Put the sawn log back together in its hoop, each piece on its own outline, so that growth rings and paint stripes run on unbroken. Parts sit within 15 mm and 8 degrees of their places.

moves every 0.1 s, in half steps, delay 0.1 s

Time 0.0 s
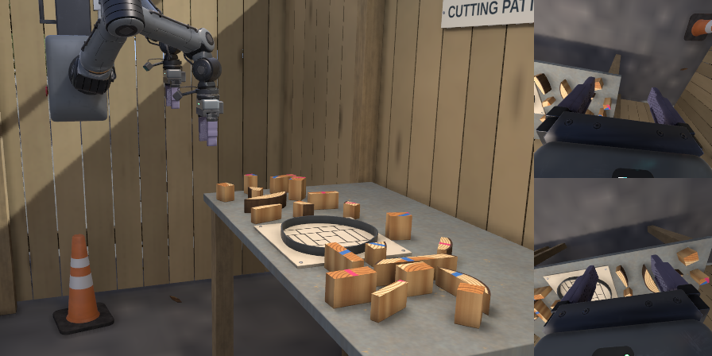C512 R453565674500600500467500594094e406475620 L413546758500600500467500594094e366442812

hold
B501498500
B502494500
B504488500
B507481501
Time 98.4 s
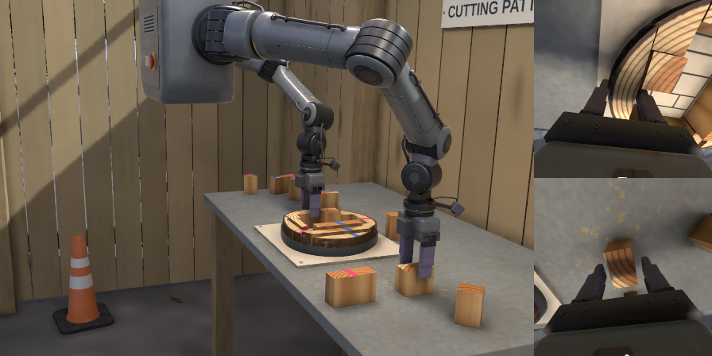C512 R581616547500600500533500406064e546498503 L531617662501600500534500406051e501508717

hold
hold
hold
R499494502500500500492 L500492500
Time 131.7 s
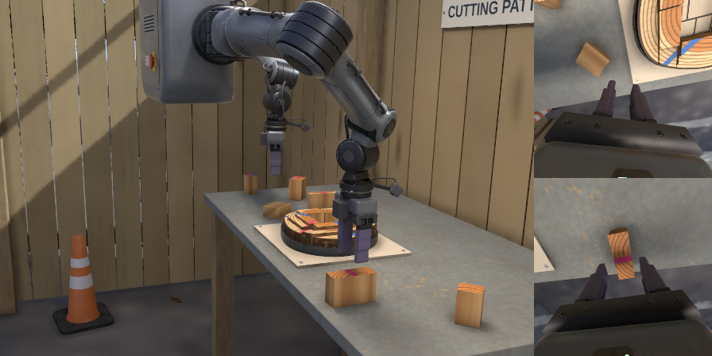C512 R543603533500600500538500408057e516492478 L504588673500600500494500400028e485489737

hold
L501504506500494500529
L504512512500486500500
L508526527500470500500
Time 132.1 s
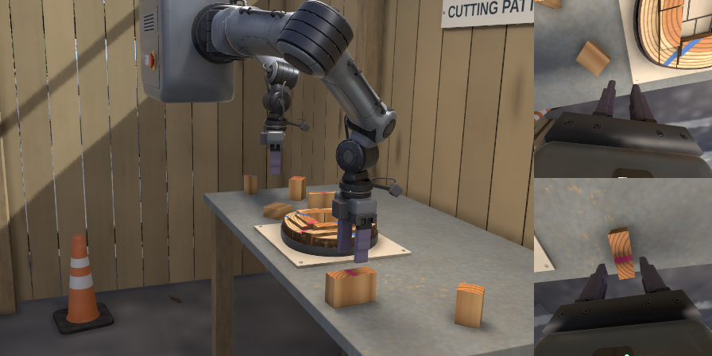C512 R543603533500600500538500408057e516492478 L505588674500600500497500400028e484490738

L513540545500454500500
L514548553500444500500
L514548551500444500500
L511534537500460500500
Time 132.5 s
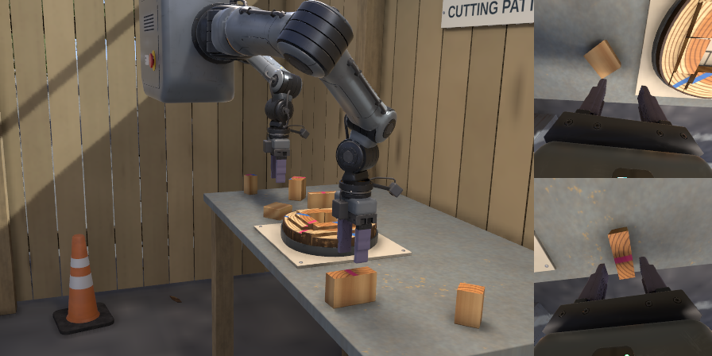C512 R543603533500600500538500408057e516492478 L507597683500600500533500405057e476496742

L507518522500478500500
L503508509
L501502503501498498500
L500500500
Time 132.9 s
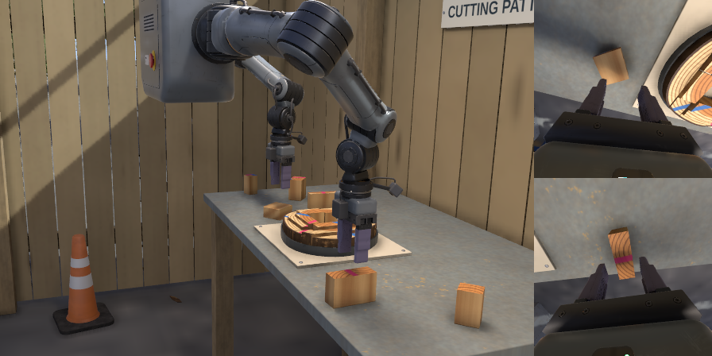C512 R544603533500600500538500408057e516492478 L509601688500600500546500411057e475497743

hold
hold
L503500502500500500488
L512500508500502500500
L531500526500506500500e504490498
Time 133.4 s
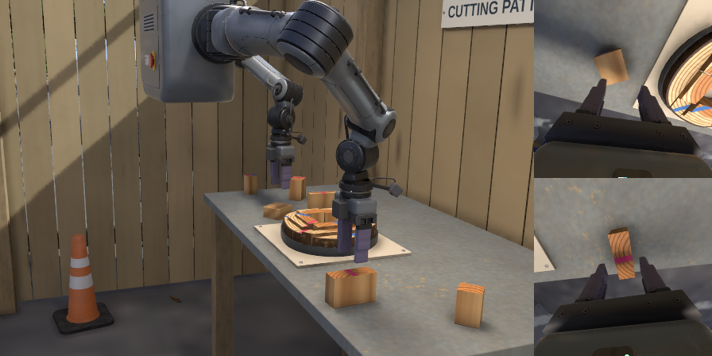C512 R543603533500600500538500408057e516492478 L509601688500600500546500411057e475497743

L553500543500510500500e506484499
L574498562500514500500e511484495
L586500576500516500500
L594500582500518500500
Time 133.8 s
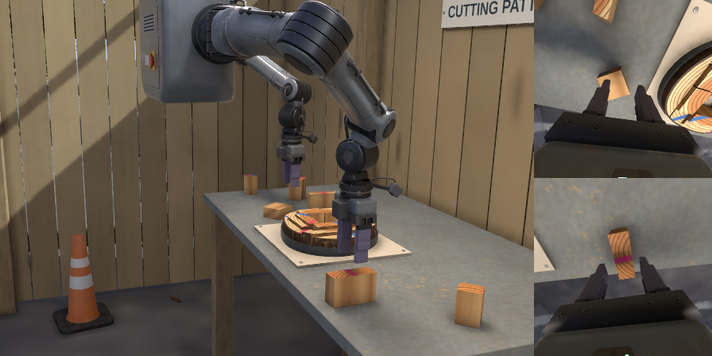C512 R543603533500600500538500408057e516493477 L522601699500600500539500408045e477494742

L596504580500518500500
L587512571500516500500
L569522559500514500500
L543518539501510498500
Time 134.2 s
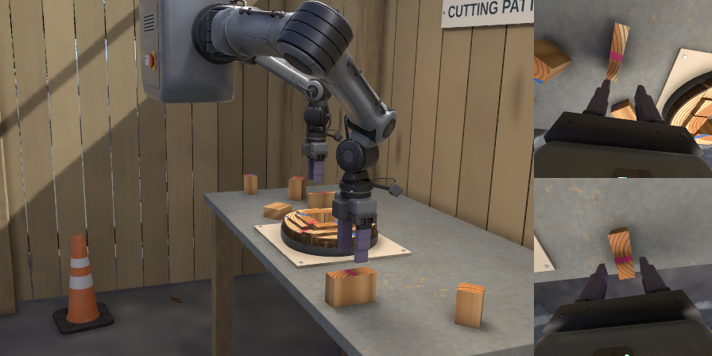C512 R544603533500600500538500408057e516493478 L542603716499600499526500404045e485495737

L524510521
hold
L502502501
hold
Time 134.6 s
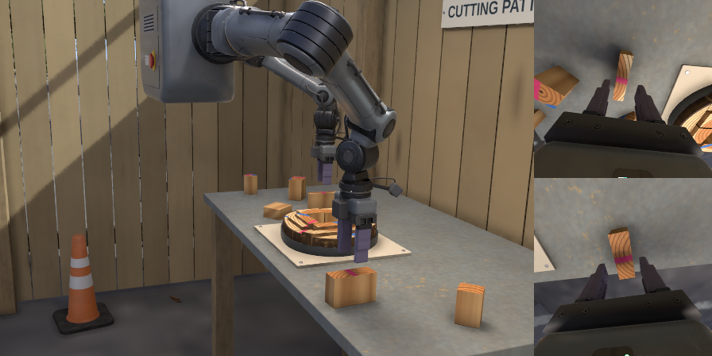C512 R544603533500600500538500408057e516493478 L547605720500600500523500403045e486496735

hold
L499508502
L498518503
L498528503
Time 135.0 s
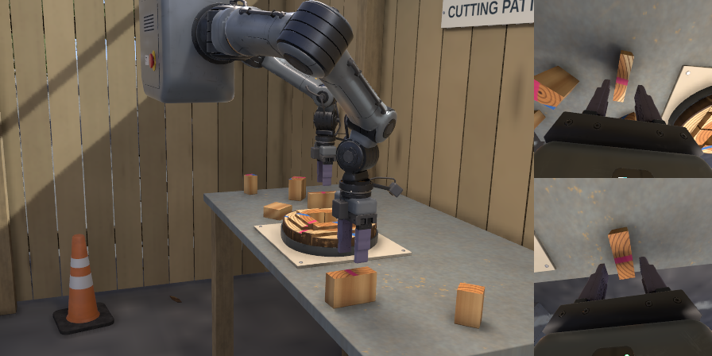C512 R544603533500600500538500408057e516493478 L547607720500600500524500403045e486496735

L502532501
L500532500
L500528500
L499520502
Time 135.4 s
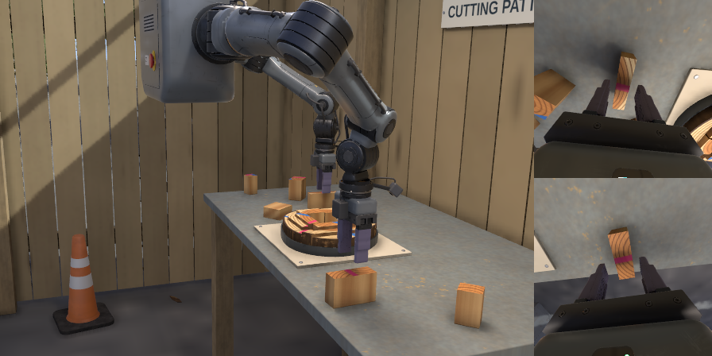C512 R544603533500600500538500408057e516493478 L547613720500600500523500403045e488500734

L500512500e506500495
hold
L503500499500500500500
hold
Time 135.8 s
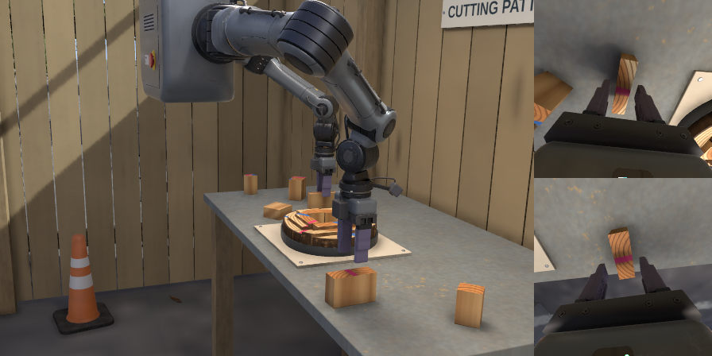C512 R544603533500600500538500408057e516492478 L547616721500600500524500403045e489501732

hold
L500500500500500500472
hold
hold
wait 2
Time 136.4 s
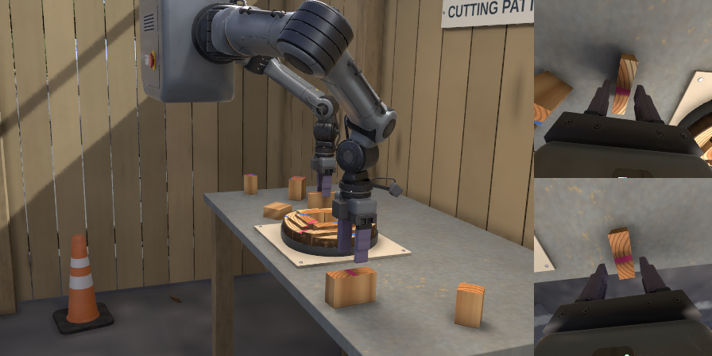C512 R543603533500600500538500408057e516492478 L547616720500600500523500403028e489501732

hold
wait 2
L500494500500500500492
L498484499
L502460489500494500500
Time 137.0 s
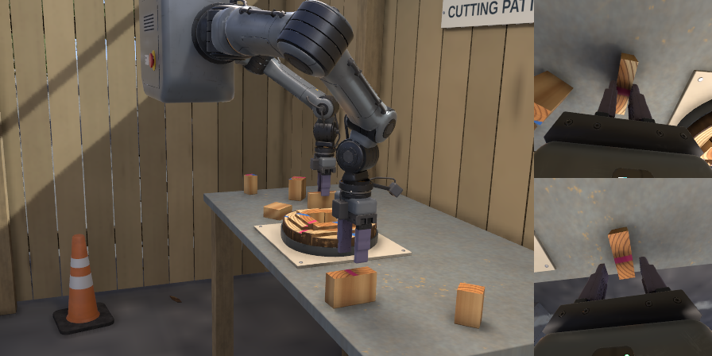C512 R543603533500600500538500408057e516492478 L547615720500600500523500403023e489501732

L505428475500484500500
L512410450500470500500
L516412419501452503500
L520434393501436503500
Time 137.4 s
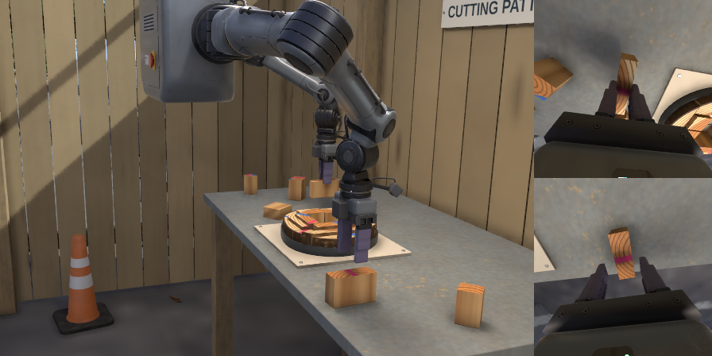C512 R543603533500600500538500408057e516492478 L548599712500600500540500408023e489493734

L525464379500426500500
L525488372500422500500e553518444
L525498372500422500500e558518433
L526500370500422500500e561508421
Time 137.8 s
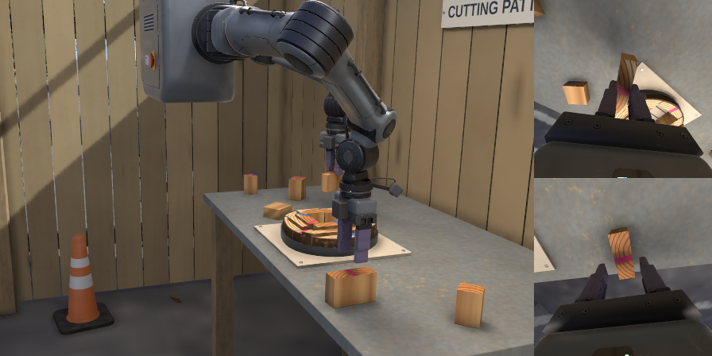C512 R543603533500600500538500408057e516493478 L554592685500600500583500444023e500496722

L526500373500422500500e560500412
L527500375500422500500e553500408
L524502380500426500500e543504408
L519508397500436500500e534496414
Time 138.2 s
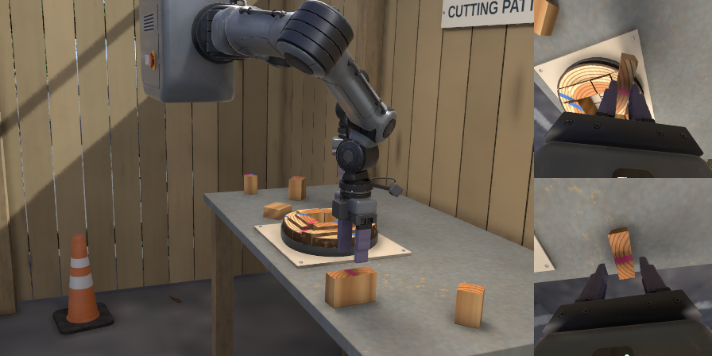C512 R544603533500600500538500408057e516492478 L559592657499600500600501500023e512496701

L515514421498450499500e526492430
L509512451498468499500e517500454
L505506479500484500500
L502502494
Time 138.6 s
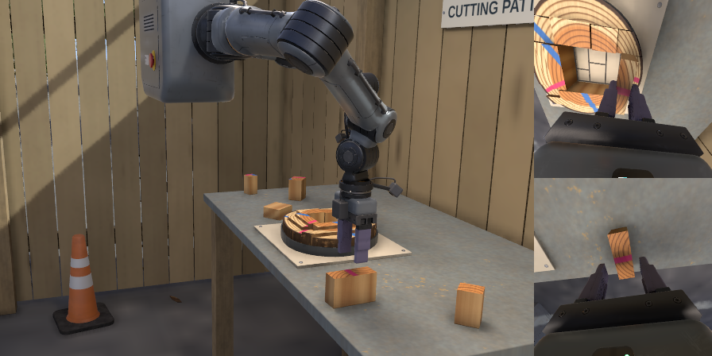C512 R543603533500600500538500408057e516493477 L562595642499600500595501532023e516496690

hold
hold
hold
R500510500 L502506501501500498500
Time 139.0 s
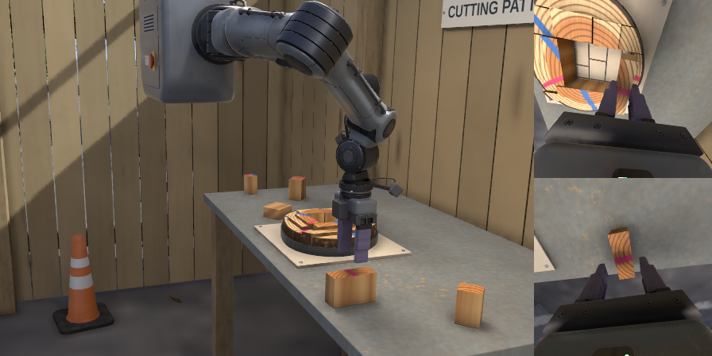C512 R543603533500600500538500408057e516493477 L562595642499600500595501533023e516496690

R500520500 L502514501501498498500
R499528497 L500522500
R501532498 L500528500
R500532500 L500540500
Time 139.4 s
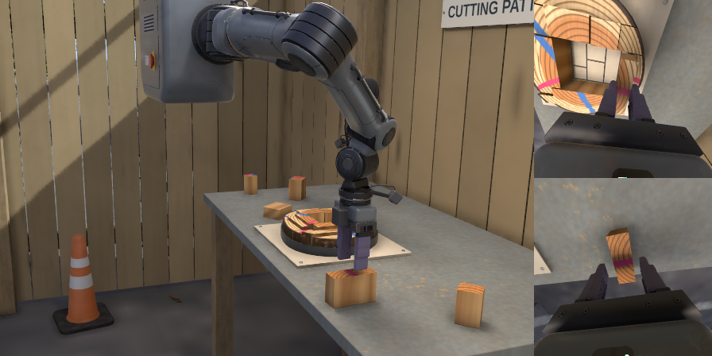C512 R543608533499600500538500408057e519494479 L562599642500600500594500533023e516499689

R500528500 L500548500
R500520500 L502552501
R502512501 L502550501
L503536499
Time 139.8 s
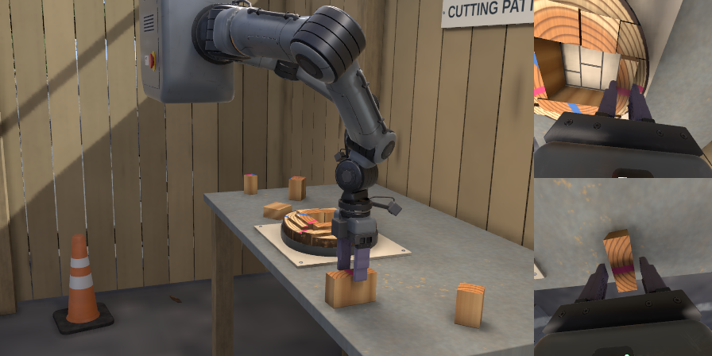C512 R544613533500600500538500408057e522495481 L563610642500600500594500533023e515506686

L503520502
L504510501
R500500500 L503504499
hold
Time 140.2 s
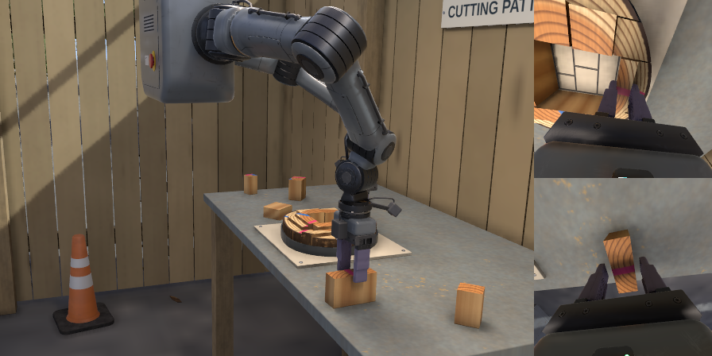C512 R544613533500600500538500408057e522495481 L563613642500600500594500533023e515508684

L498502499
hold
hold
R498500499500500500473 L498502499500500500534
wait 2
R500500500
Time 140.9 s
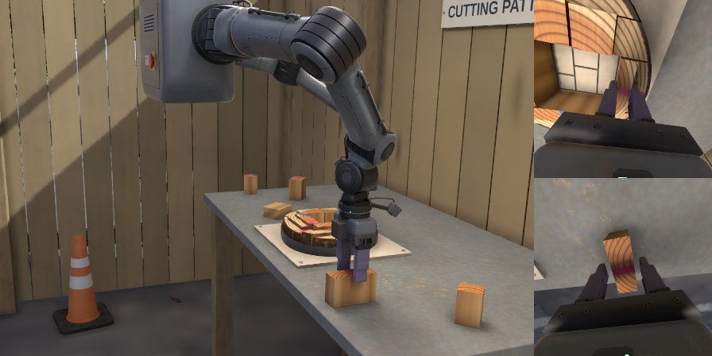C512 R543613533500600500538500408057e522495481 L563613642500600500594500533030e515508685

hold
hold
hold
hold
R500494500501500498492 L500492500
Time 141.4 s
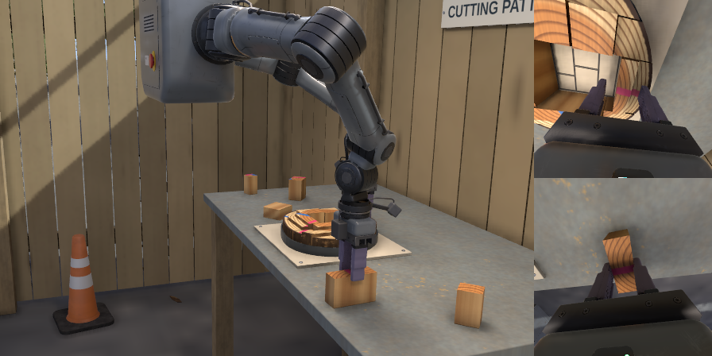C512 R543613533500600500538500408037e522495481 L563614642500600500594500533057e515508684

R502484501 L500482500
R503460509500504500500 L501464503
R509428526500512500500 L497446508500502500500
R515410552500522500500 L488448525500508500500e500458539
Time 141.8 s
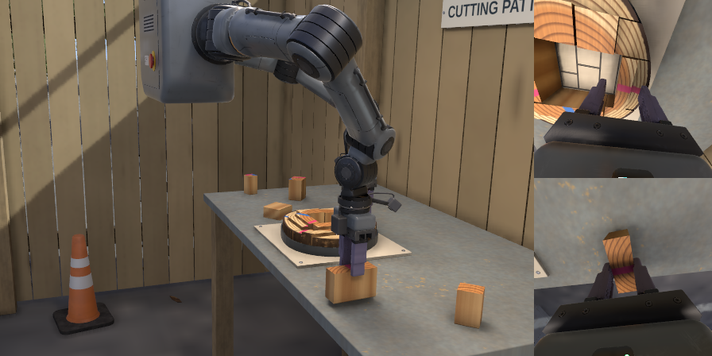C512 R544607534500600500536500407037e519493479 L563608642500600500594500533057e515504688

R521410580499536502500 L474470545500514500500
R527432606499546502500 L456488572502520501500
R529464621500552500500 L444496593499526502500
R526486629500556500500 L435500606499530502500
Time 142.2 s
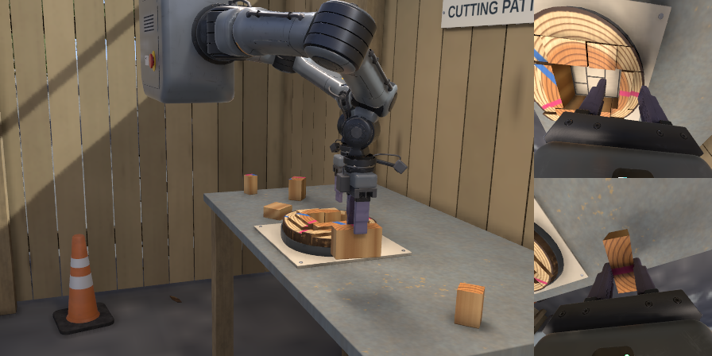C512 R549590553500600500508500400037e536491491 L556602654500600501598499521057e510497705

R522498631500558500500 L430502612502532501500e444474600
R518500629500558500500e586516619 L432500611500532500500e436470594
R516498629502558501500e571510623 L432500611499532502500e427472588
R513500630502558501500e559496630 L430500610500532500500
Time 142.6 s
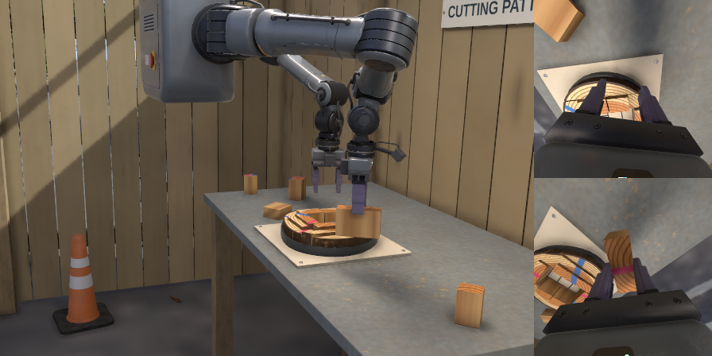C512 R553589578500600500470500405037e552493511 L543602676500600500600500500057e500493722

R511498629501556498500e546494631 L433500609500532500500
R506498630501556498500e533490632 L433500609499532502500e406494574
R503498630500558500500e521494633 L432500611502532501500e397502570
R502500625500556500500e509504625 L432500611502532501500e389510560
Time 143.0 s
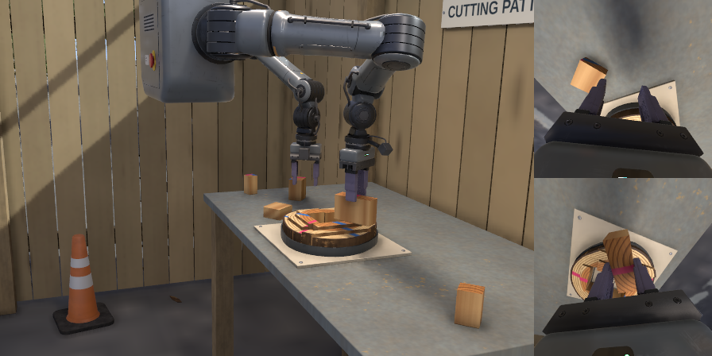C512 R555589611500600500429500430037e564491548 L525602703500600500596500472057e475489743

R496502619500552500500e498512613 L432500611500532500500
R494506600501544498500e493502599 L430500610500532500500e386504539
R496512573501532498500e490496575 L432500611500534500500e393508529
R500512543500520500500e491498545 L432502611500534500500
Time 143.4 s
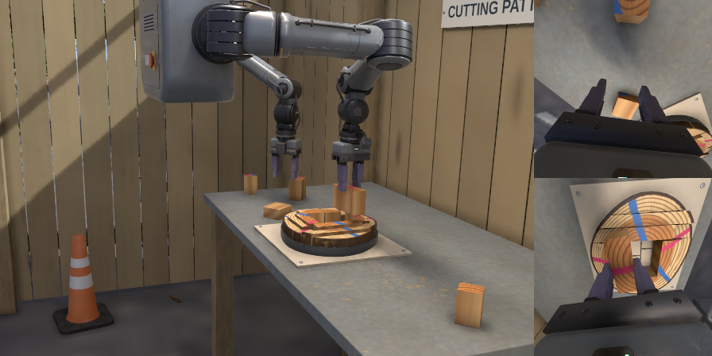C512 R555590635501600500408501460037e562492570 L510601728500600500586500450057e450491752

R500506517e496506517 L433500609500532500500
R499500504e499504502 L434500607500532500500e416506506
R500498500501500498500e501500496 L434500607502532501500
Re500498500 L436500601502530501500
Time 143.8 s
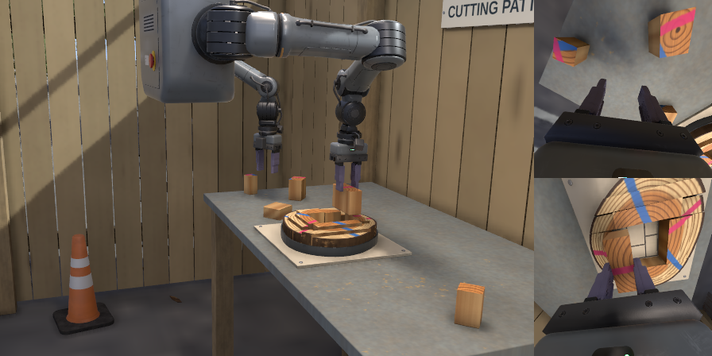C512 R555592639500600500406500466037e562493572 L495602752500600500571500430057e431491754

L447498588500526500500
L462500563500520500500
L477502537500512500500
L490500518500506500500
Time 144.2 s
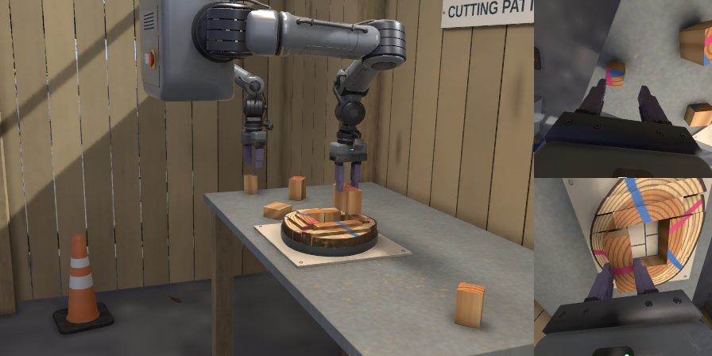C512 R555592639501600500406501466037e562493572 L485601768500600500559500419057e426490753

hold
L502500501
L500500500
hold
hold
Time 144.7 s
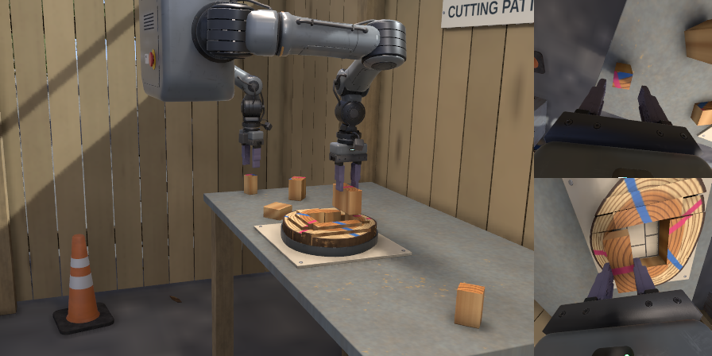C512 R555592639501600500406501466037e562493572 L483601771500600500557500418057e425491753

hold
R502506501500502500500 L500508500
R502514501 L499518502
R500520500 L499526502
R500526500 L500530500
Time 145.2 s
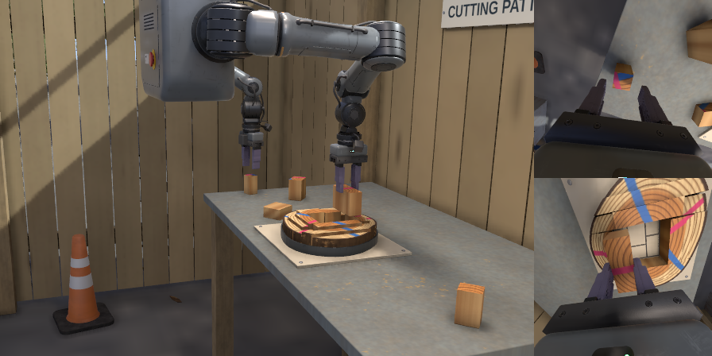C512 R555594639501600500406501467037e561495573 L483604771500600500557500418057e426491753

R501540498 L500532500
R501552498 L500528500
R502554501502500501500 L497518501
R502550501 L499510502
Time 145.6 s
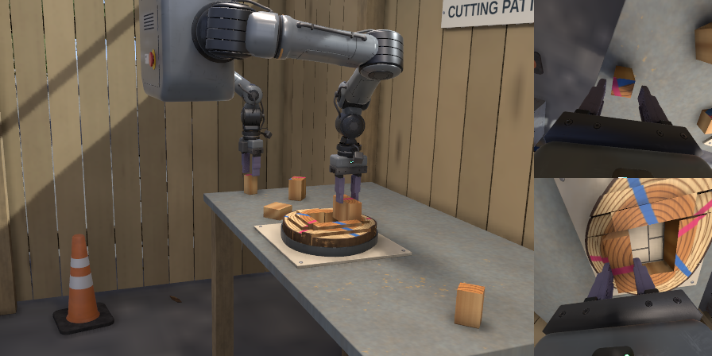C512 R555604639500600500406500467037e560501574 L483610771500600500557500418057e429493753

R503538502
R503522502
R502510501 L500500500
hold
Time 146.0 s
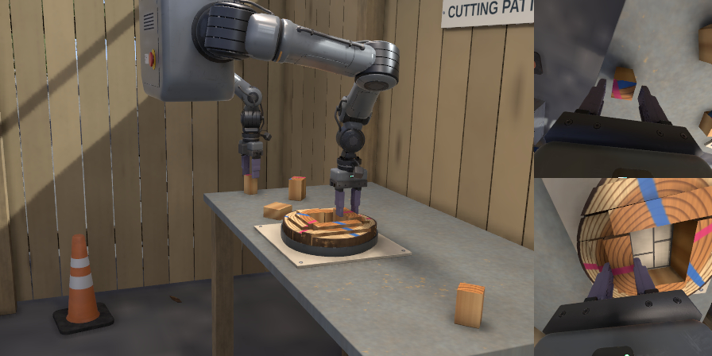C512 R556611639500600501406500467037e559505575 L483611771500600500557500418057e430493753

R500500500
hold
hold
R500500500500500500515 L500500500502500501472
hold
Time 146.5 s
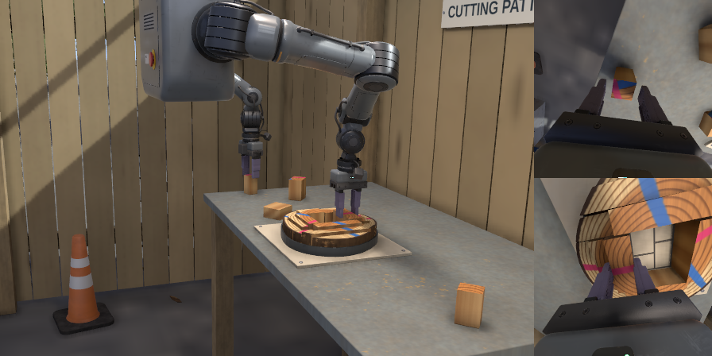C512 R555611639500600501406500467037e559505575 L483611771500600500557500418057e430493753

hold
hold
hold
hold
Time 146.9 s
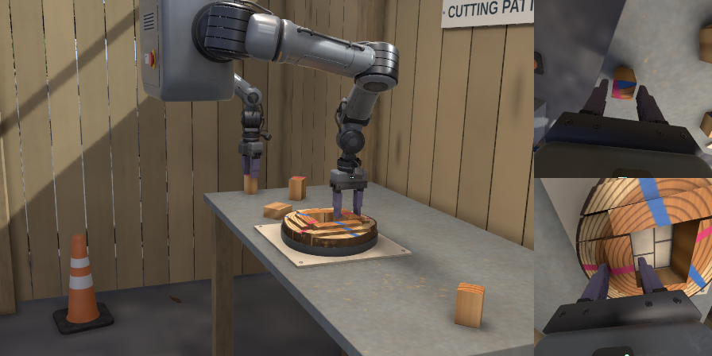C512 R555611639500600501406500467052e559505575 L483611771499600501557501418037e430493753

hold
hold
R500494500 L501494498500500500492
R500482500 L501484498
R504462498e509472494 L504460491e473500496
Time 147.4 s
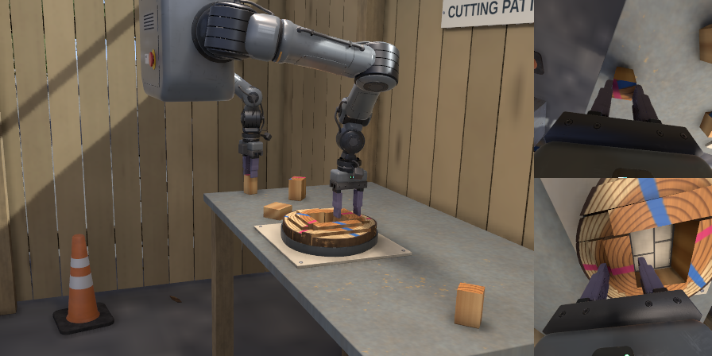C512 R555610639500600501406500467052e559504575 L483610771500600501557501418036e429493753

R508440496e512458486 L509428477e463492497
R520442482e512460472 L518412452500502500500
R539464464e512472462 L531412422498504499500
R561486442e511482445 L538436398499506502500
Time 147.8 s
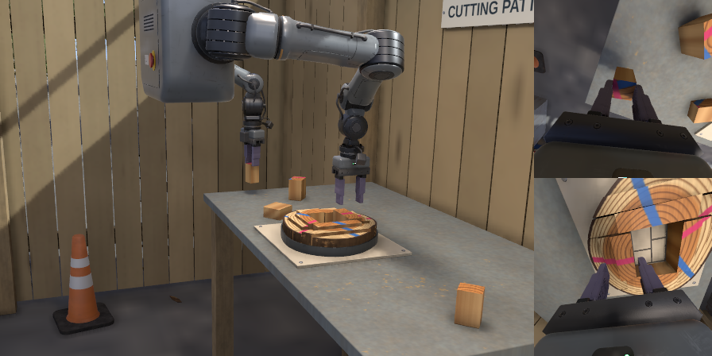C512 R557600638500600501406501467052e561497571 L485597765500600501556501417036e423491753

R580496426e510484436 L543466384499506502500
R591498417 L546488376500506500500
R595498415 L546498376500506500500
R587502419 L546502376497506501500e589496500
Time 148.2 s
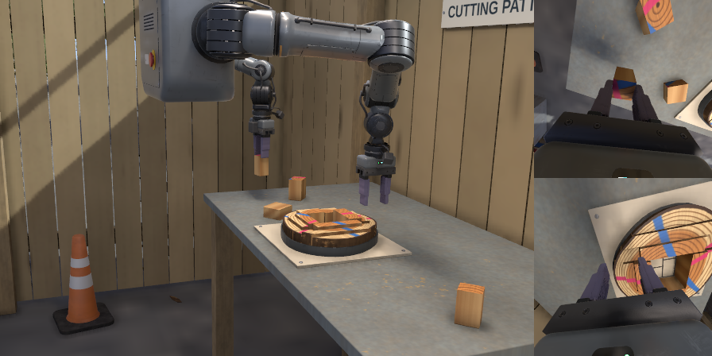C512 R577598620500600501406500467052e564493555 L496588738500600501552501415036e433489754

R576500431 L546502376497506501500e601492494
R558500450 L546500379500506500500
R536500469 L545500378500508500500
R517500482 L545500378500508500500
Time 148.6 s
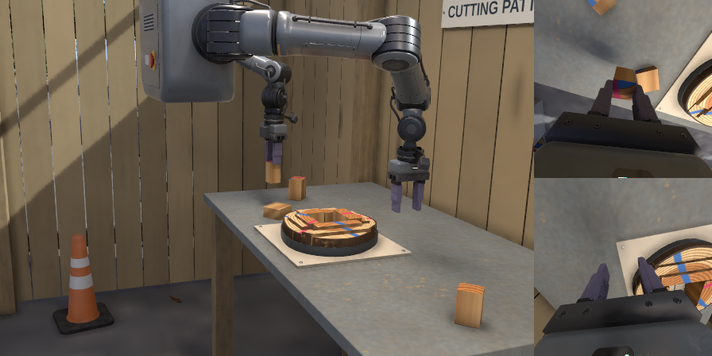C512 R592598607500600501406500467052e563493548 L506588710500600501548501412036e457489750

L545500381500506500500e618506455
L546500379498506499500e618504440
L546500376497506501500e617502428
Re500496507 L545500378499506502500e611500416
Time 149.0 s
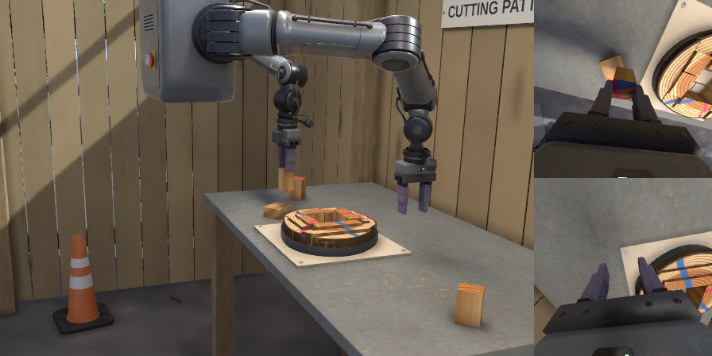C512 R593598605500600501406500467052e563493547 L516588683500600501543501410036e484490737

R500500500499500502500 L546500379500506500500e601504409
L547500377498506499500e593492399
L545502378498506499500e587484390
L544502380501506498500e572498387
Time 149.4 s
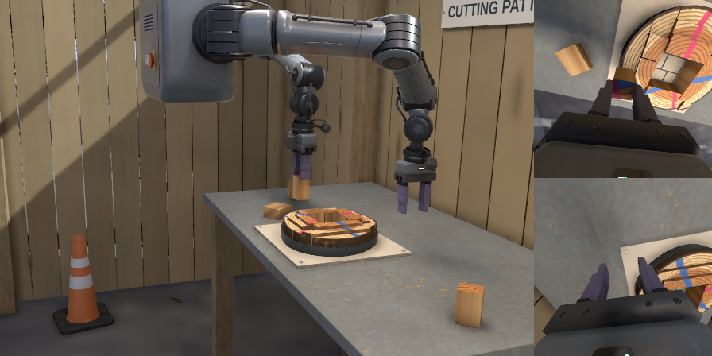C512 R593598605499600500406499467052e564492548 L526588656500600500539500408036e505489715

L544500382500506500500e560508388
L540502392500506500500
L534510412498506499500
L522516440
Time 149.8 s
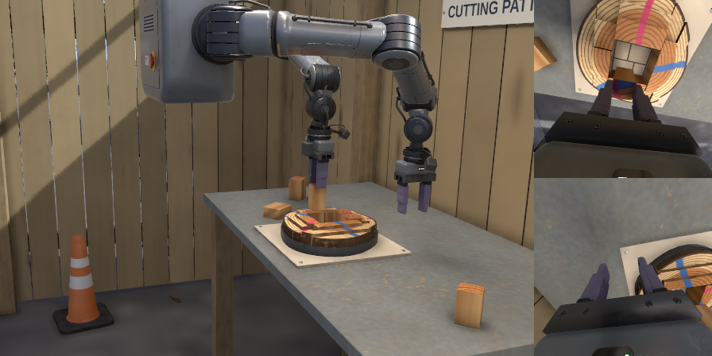C512 R593598605500600500406500467052e564492548 L535589633499600501535501406036e514490696

L513508467
L506502487
L502502497
hold
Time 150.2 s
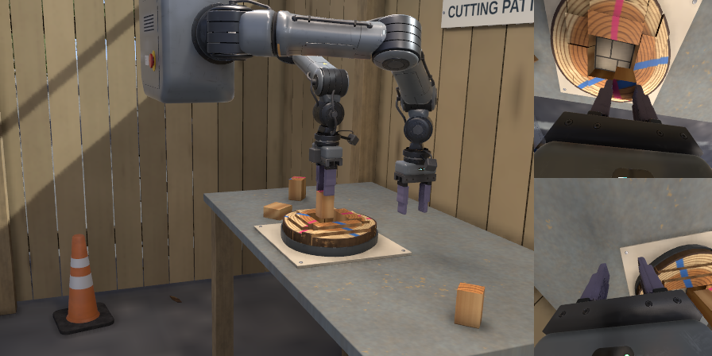C512 R593598605499600500406500467052e564492548 L538591624500600500534500406036e517492688

hold
hold
L500510500503502499500
L500520500
